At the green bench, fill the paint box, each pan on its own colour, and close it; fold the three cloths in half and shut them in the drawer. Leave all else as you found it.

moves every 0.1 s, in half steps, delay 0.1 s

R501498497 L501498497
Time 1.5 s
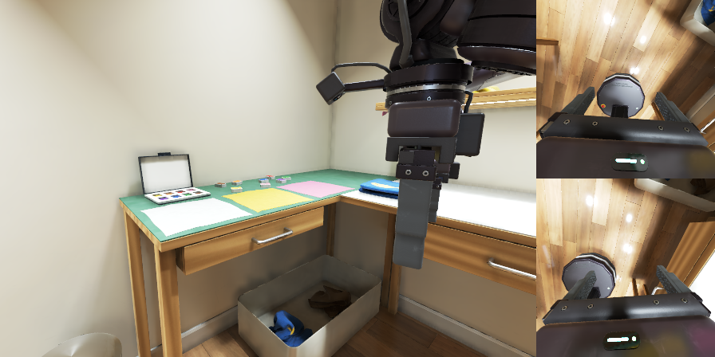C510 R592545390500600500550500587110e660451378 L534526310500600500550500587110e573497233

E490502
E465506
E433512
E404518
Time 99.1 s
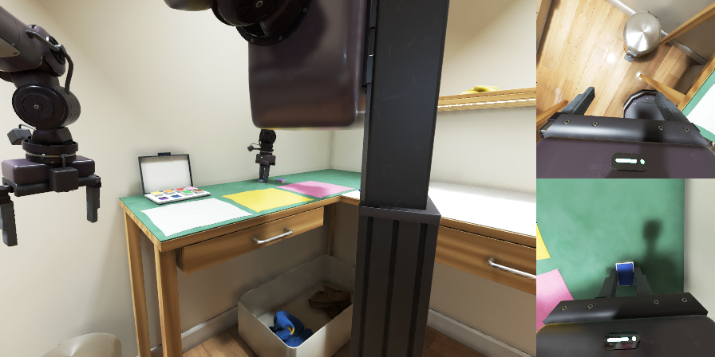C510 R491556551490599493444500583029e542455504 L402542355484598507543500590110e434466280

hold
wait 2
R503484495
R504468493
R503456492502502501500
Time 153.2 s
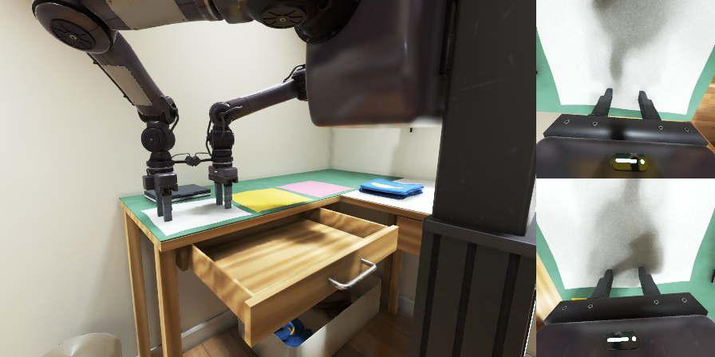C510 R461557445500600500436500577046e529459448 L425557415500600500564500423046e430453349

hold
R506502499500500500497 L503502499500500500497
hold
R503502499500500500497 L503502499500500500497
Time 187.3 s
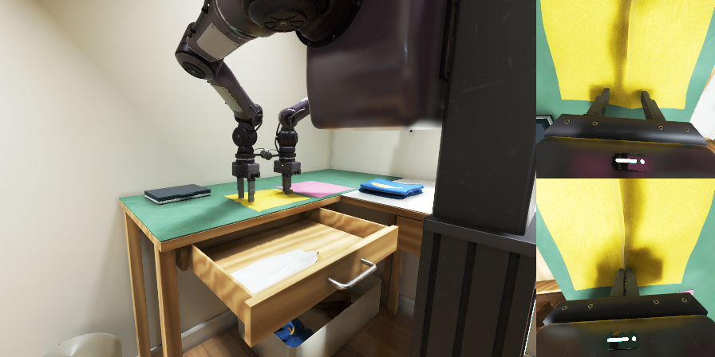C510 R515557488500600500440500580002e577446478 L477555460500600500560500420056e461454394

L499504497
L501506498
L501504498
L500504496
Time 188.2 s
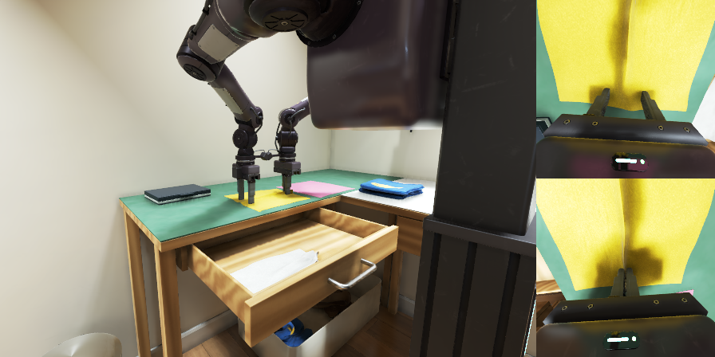C510 R515557488500600500440500580002e577446478 L477557460500600500560500420056e462455395

L499506497500500500497
hold
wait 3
L500506496500500500497
hold
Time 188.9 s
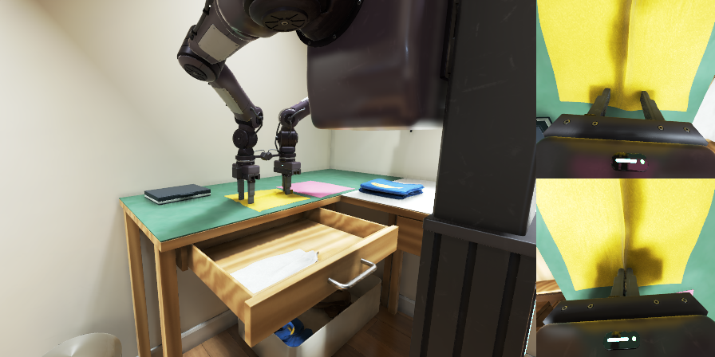C510 R515557488500600500440500580002e577446478 L477557460500600500560500420054e462455395

L500506496500500500497
hold
L500506496500500500497
hold
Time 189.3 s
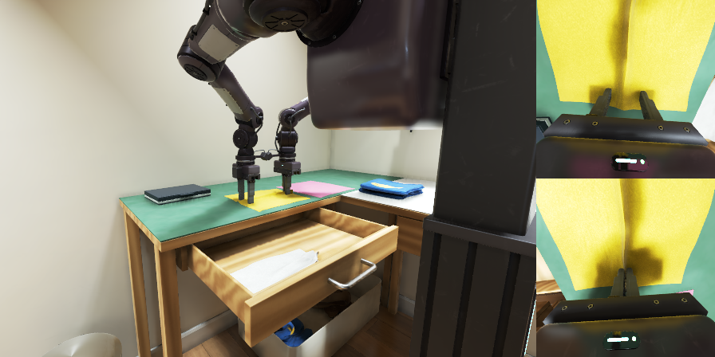C510 R515557488500600500440500580002e577446478 L477557460500600500560500420051e462455395

L499506497501500498497
hold
L500506496500500500497
hold
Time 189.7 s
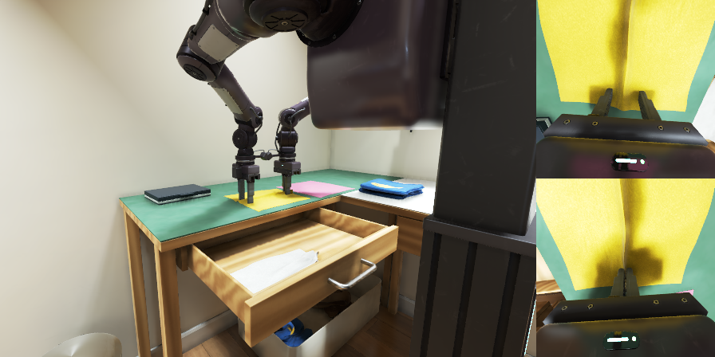C510 R515557488500600500440500580002e577446478 L477557460500600500560500420047e462455395

L500506496500500500497
hold
L499506497500500500497
hold
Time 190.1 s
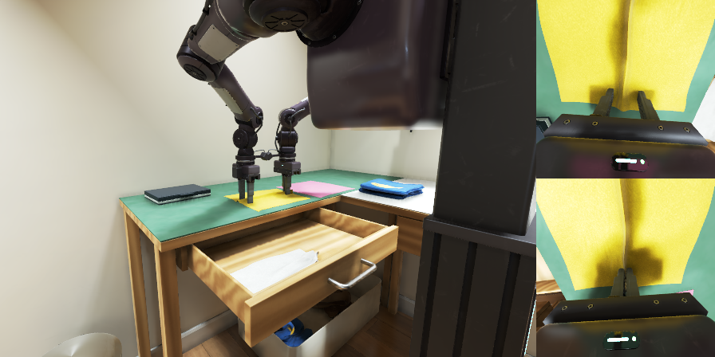C510 R515557488500600500440500580002e577446478 L477557460500600500560500420043e462455395

L500506496500500500497
hold
L500506496500500500497
hold
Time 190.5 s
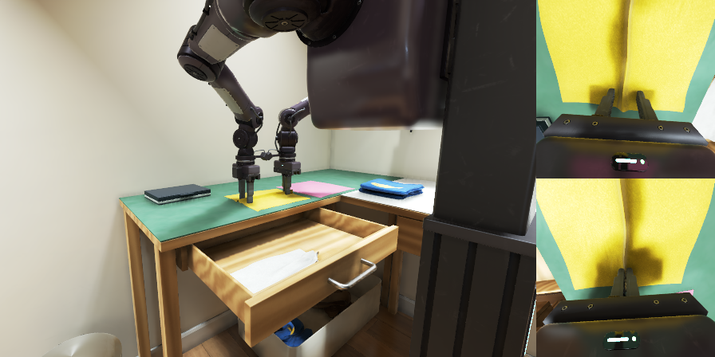C510 R515557488500600500440500580002e577446478 L477557460500600500560500420039e462455395

L500506496501500498497
hold
L499506497500500500497
hold
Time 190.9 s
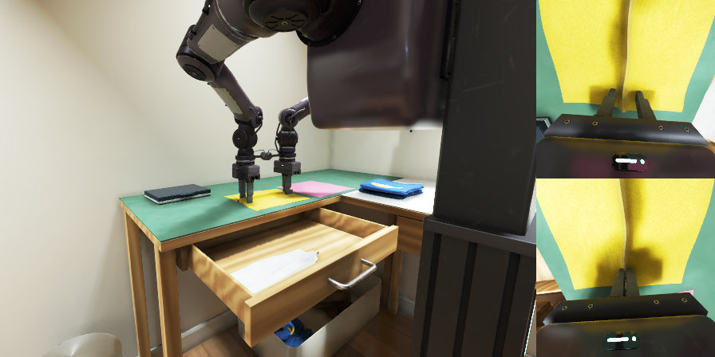C510 R515557488500600500440500580002e577446478 L478557460500600500560500420036e462455395

L500506496500500500497
hold
L500506496500500500497
hold
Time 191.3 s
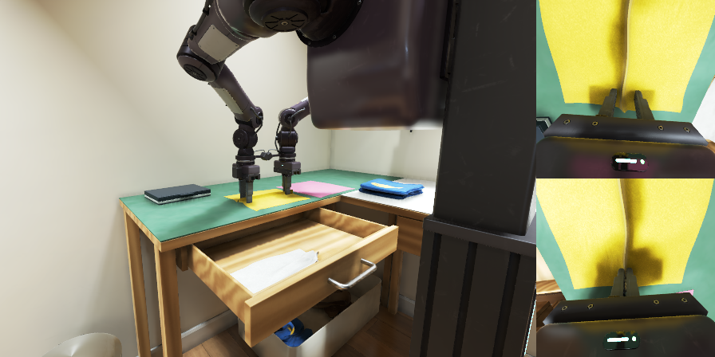C510 R515557488500600500440500580002e577446478 L477557460500600500560500420032e462455395

L499506497500500500497
hold
L500506496500500500497
hold
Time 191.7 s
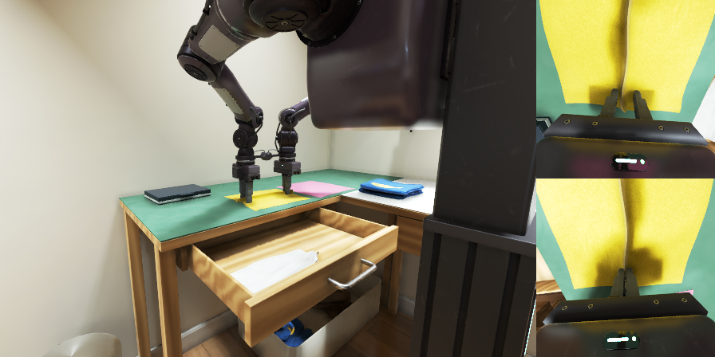C510 R515557488500600500440500580002e577446478 L477557460500600500560500420028e462455395

L500506496501500498497
hold
L499506497500500500497
hold
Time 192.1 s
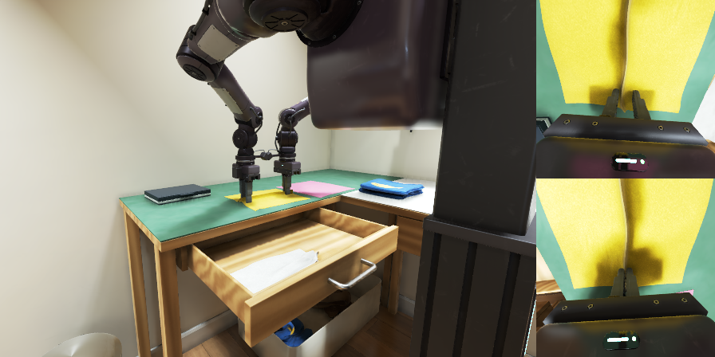C510 R515557488500600500440500580002e577446478 L478557460500600500560500420024e462455395

L500506496500500500497
hold
L500506496500500500497
hold
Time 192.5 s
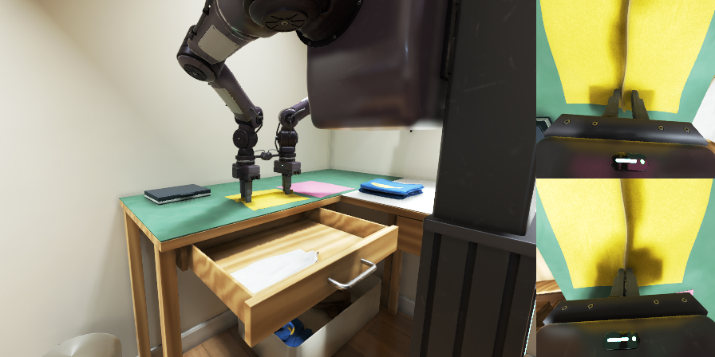C510 R515557488500600500440500580002e577446478 L478557460500600500560500420020e462455395

L499506497500500500497
hold
L500506496500500500497
hold
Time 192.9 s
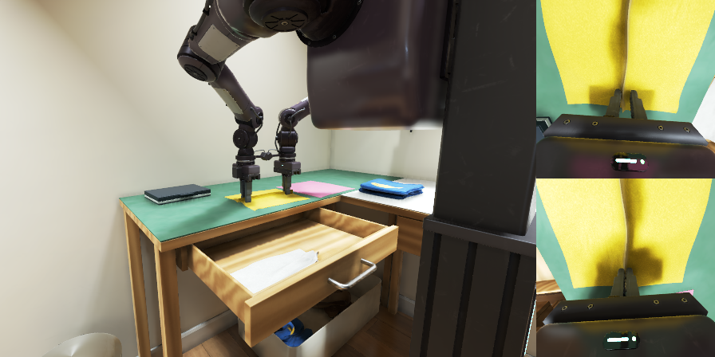C510 R515557488500600500440500580002e577446478 L477557460500600500560500420016e462455395

L500506496500500500497
hold
L500506496501500498497
hold
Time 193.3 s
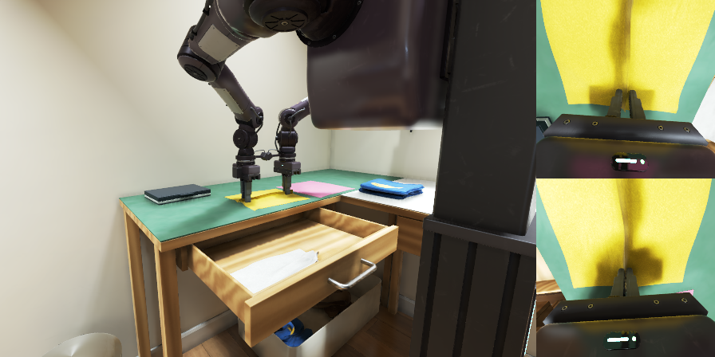C510 R515557488500600500440500580002e577446478 L478557460500600500560500420013e462455395

L500506496500500500497
hold
hold
R501502498500500500497 L500506496500500500497
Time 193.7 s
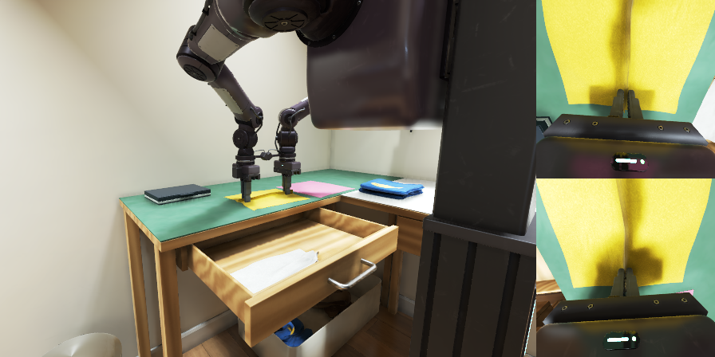C510 R515557488500600500440500580002e577446478 L477557460500600500560500420007e462455395

hold
L501506494498500499497
R501502498500500500504
hold
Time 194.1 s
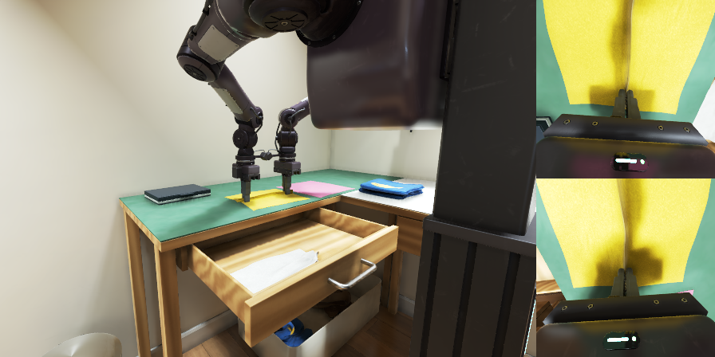C510 R515557488500600500440500580002e577446478 L477557460500600500560500420002e462455395

L501506494500502500504
Le507498504
hold
hold
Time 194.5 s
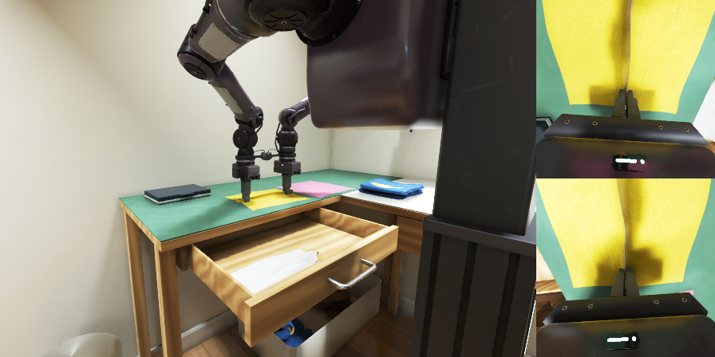C510 R515557488500600500440500580002e577446478 L477557460499600500560501420002e462454395

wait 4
R501498498 L501502494
R501494498 L501496494
R502486497 L501490494
R500480496 L500482496
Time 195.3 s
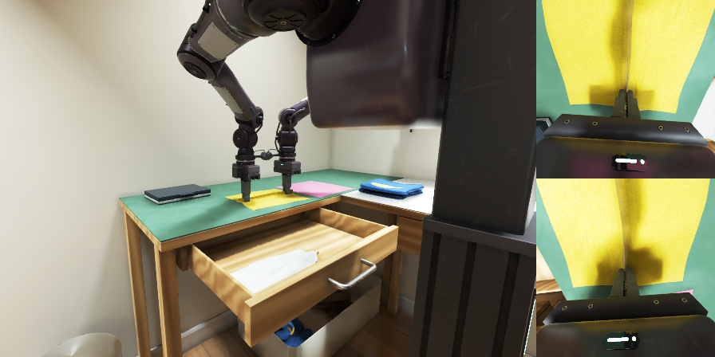C510 R515556488500600499440500580002e577445478 L477557460500600500560500420002e462454395

R500476496 L500476496
R501472498 L500472496
R501468498 L499468497
R499466497 L499466497
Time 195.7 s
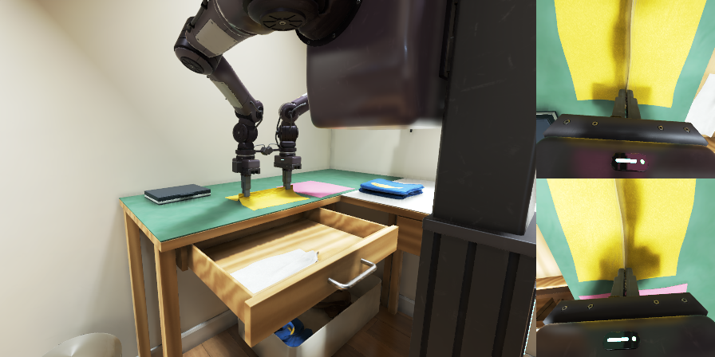C510 R515551488500600500440500580002e579443478 L478551460500600500560500420002e461451394

R499464497 L499464497
R499464497 L499462497
R501464498 L500464496
R502464497 L500464496
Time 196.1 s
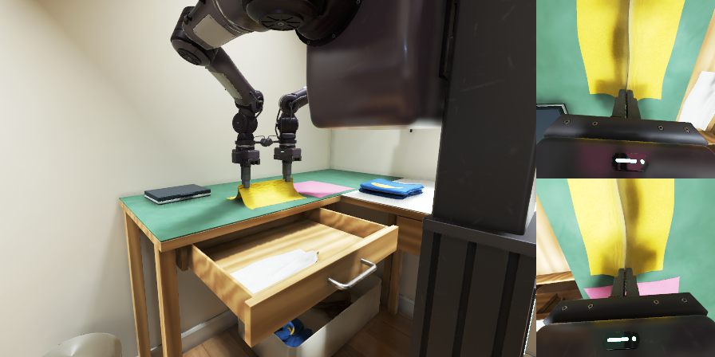C510 R515543488500600500440500580002e581439478 L477544460500600500560500420002e460447393

R499462497 L500464496
R499464497 L499464497
R499464497 L499464497
R502464497 L500466496
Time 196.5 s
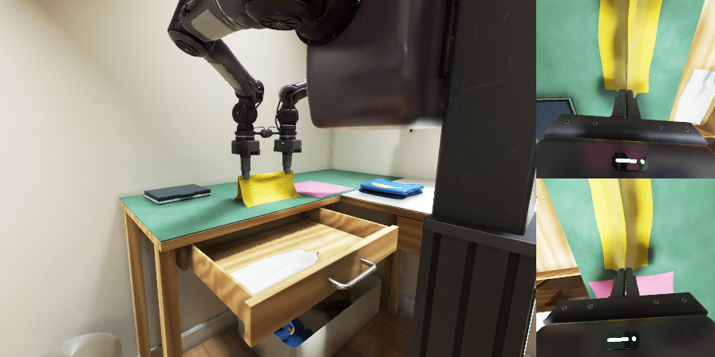C510 R515535488500600500440500580002e582436477 L477536460500600500560500420002e459443392

R502468497 L500468496e508478503
R499472497 L500472496e509474501
R499476497501500498500e493486496 L499476497e507478500
R499480497e493486496 L499480497e508484503
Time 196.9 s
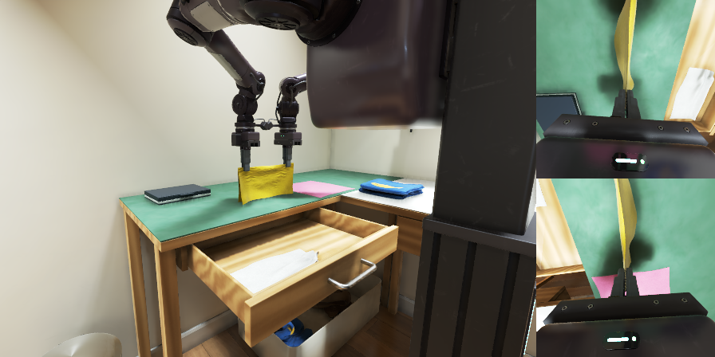C510 R515529488500600500440500580002e584433477 L477529460500600500560500420002e459437391

R499484497 L499484497
R501490498 L499490497
R501494498
hold
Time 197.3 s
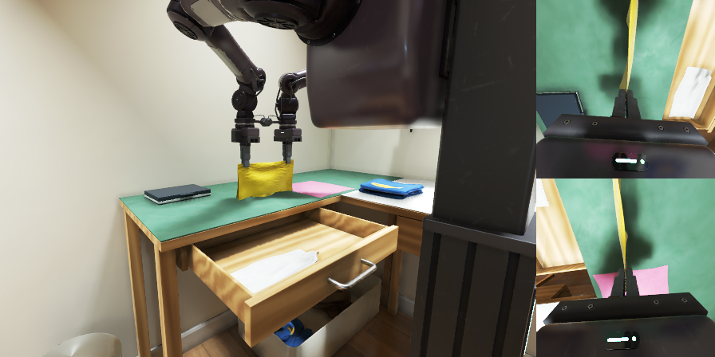C510 R515526488500600500440500580002e584431476 L477526460500600500560500420002e460434391

R500498496 L500498496
hold
hold
hold
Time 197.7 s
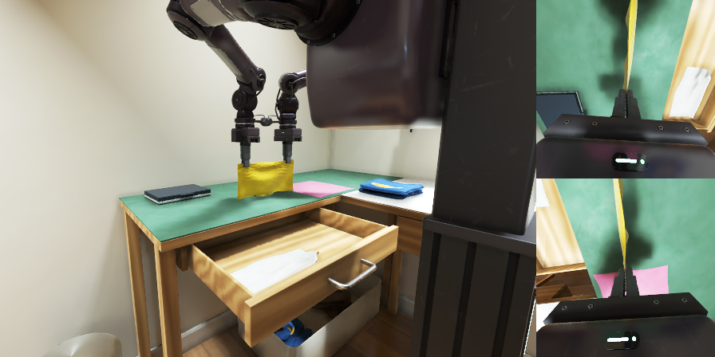C510 R515526488500600500440500580002e584431476 L477526460500600500560500420002e460434391

hold
hold
hold
hold
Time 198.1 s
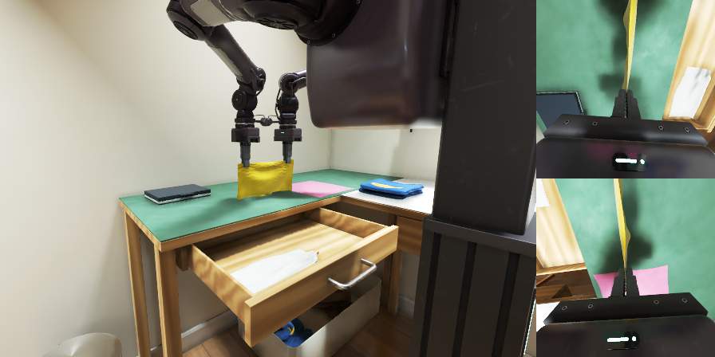C510 R515526488500600500440500580002e584431476 L477526460500600500560500420002e460434391

hold
hold
hold
hold
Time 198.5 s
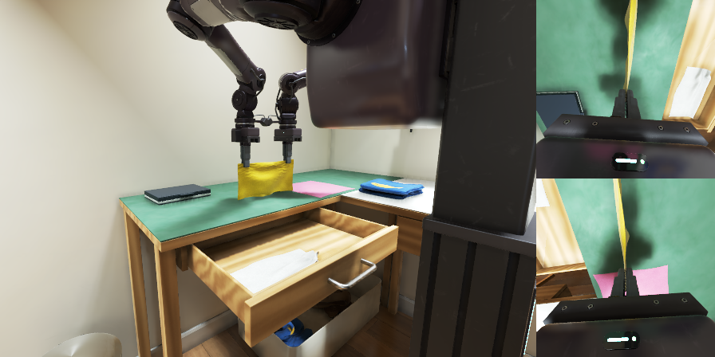C510 R515526488500600500440500580002e584431476 L477526460500600500560500420002e460434391

hold
hold
hold
hold
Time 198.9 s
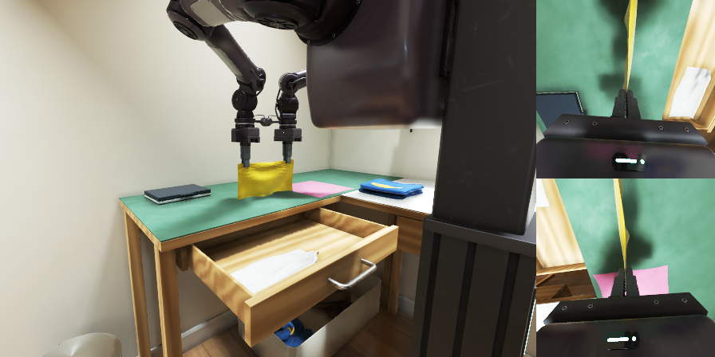C510 R515526488500600500440500580002e584431476 L477526460500600500560500420002e460434391

hold
R498498492 L499498490
R496498483 L496498483
R494498475 L493498477500498500500
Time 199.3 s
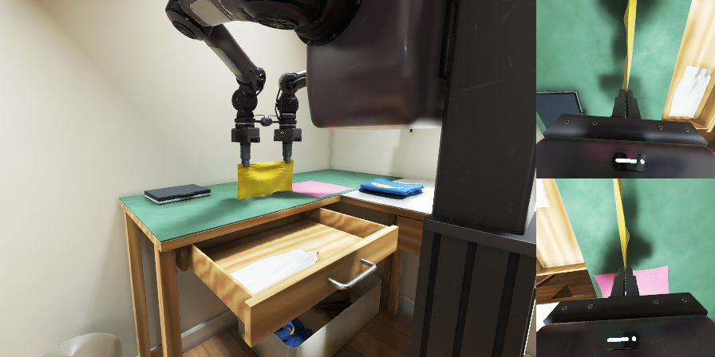C510 R515526488500600500440500580002e584431476 L477526459500600500560500420002e459434391

R492500471 L493500470
R490500463 L491500461
R489500458 L489500453
R487500449500498500500 L488500448
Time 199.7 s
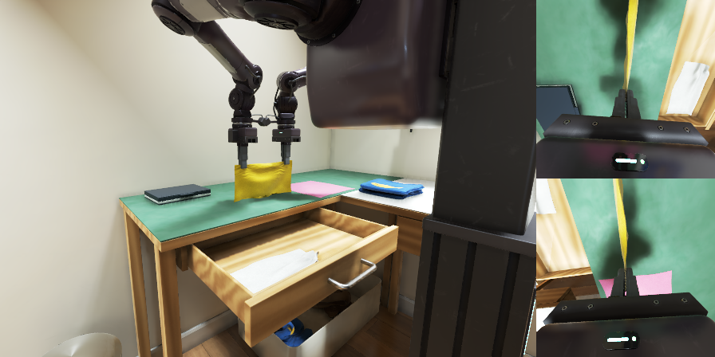C510 R513526481500600500440500580002e583431476 L475527452500600500560500420002e454433386

R485500444 L486500442500498500500
R484500438500498500500 L485500437
R482500435e470498495 L483502433500498500500e464494452
R482502435500498500500e466496493 L484502431e468494452
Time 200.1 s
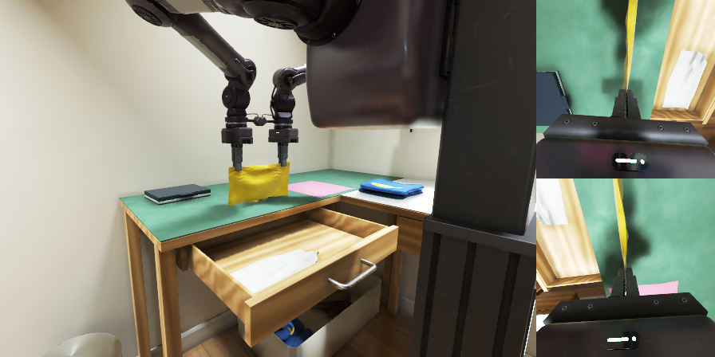C510 R510527469500600500439500579002e579431476 L472527440500600500561500421002e445433377

R482502435 L484500431498498499500e467496447
R482502435500498500500 L484502431498498499500
R482500435 L483502433
R483500436499498502500 L484502431500498500500
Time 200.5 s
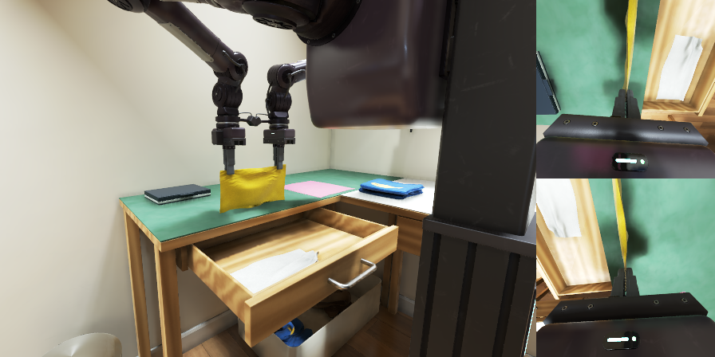C510 R505528454500600500438500578002e572431474 L468528425500600500562500422002e438432365

R483502436 L484500431
R483502436500498500500 L486500432
R483502436 L484502434500498500500
R484504438500498500500 L485504437
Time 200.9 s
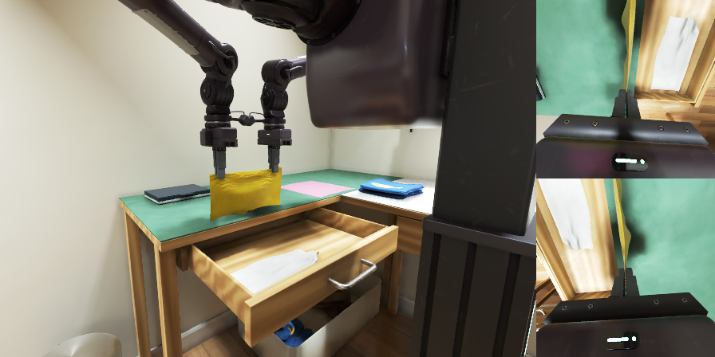C510 R501528440500600500437500577002e563432472 L465528410500600500563500422002e432433351

R486508442e458504481 L487508440497498501500e490504451
R492522455e463510484 L493522454e492508467
R497536470 L498536468e493516481
R502548482 L503548480e493524496
